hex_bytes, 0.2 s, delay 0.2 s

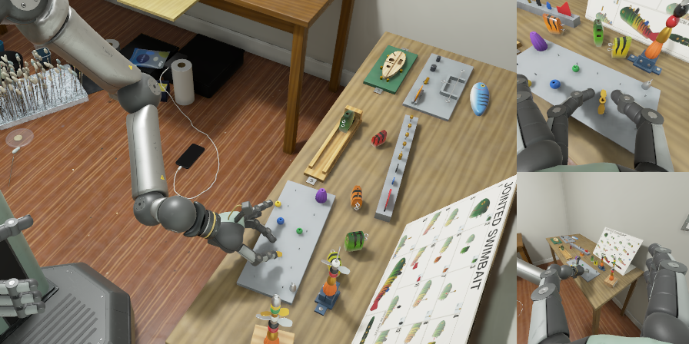R -310 661 416, 93 7 36, 37 -16 -92, 126, tips 0 -75 145, 23 74 147, 0 74 147, -23 74 147. L 54 1027 689, 84 54 4, 5 0 -100, 24, tips 0 22 145, 23 -102 129, 0 -20 147, -23 -102 129. Base. Camera 1075, 2 75 66, 100 -3 0

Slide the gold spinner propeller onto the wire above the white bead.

8008008008008008000008008008008008008008008008008008008007AF802832800800800D00800800800800800800800800800800800800800800800
